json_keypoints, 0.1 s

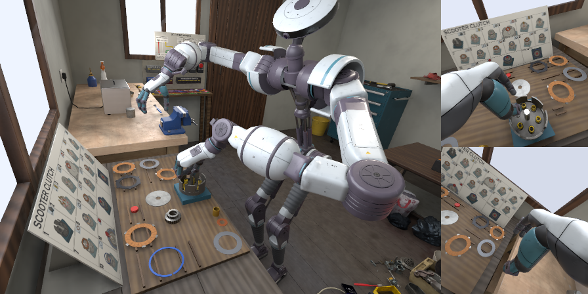R 600 -367 286, 0 1 -100, 100 0 0, 86, tips 22 5 153, 30 111 155, 6 112 154. L 607 13 134, -7 -35 -93, -100 8 4, 15, tips 21 -33 153, 23 -83 155, 9 -54 93. Base. Camera 953 734 647, -51 -74 -44, -84 53 8
{"right": {"points": [599.8, -368.0, 406.2, 546.8, -366.6, 286.2, 652.8, -367.1, 286.2], "thumb": [21.7, 4.9, 153.3], "index": [29.9, 110.9, 154.8], "middle": [5.8, 111.7, 154.4]}, "left": {"points": [615.0, 55.3, 245.5, 589.3, 14.2, 134.3, 624.4, 11.3, 132.9], "thumb": [21.4, -33.0, 153.3], "index": [22.7, -83.0, 154.9], "middle": [8.9, -54.3, 92.5]}, "base": [0.0, 0.0, 0.000]}

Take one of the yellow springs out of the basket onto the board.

{"right": {"points": [600.0, -368.3, 406.2, 546.8, -366.9, 286.3, 653.0, -367.1, 286.2], "thumb": [21.8, 4.9, 153.2], "index": [29.9, 110.6, 154.7], "middle": [5.8, 112.0, 154.3]}, "left": {"points": [620.5, 67.9, 232.4, 592.7, 12.0, 128.4, 627.9, 12.8, 124.6], "thumb": [21.6, -33.1, 153.3], "index": [23.1, -83.0, 154.8], "middle": [8.9, -54.3, 92.6]}, "base": [0.0, -0.1, 0.000]}
